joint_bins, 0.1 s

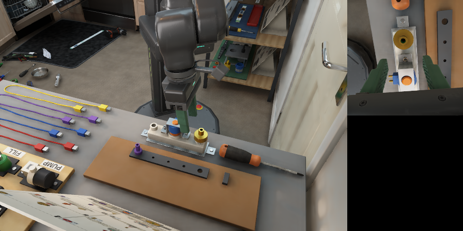R joints 15 52 70 10 55 110, 632 -181 95, 10 12 -99, 77 -64 0, 52. Torso joints 470. Camera 1055 -368 527, -70 24 -67, 33 94 0

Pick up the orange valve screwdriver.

125 130 123 140 126 124 121 128
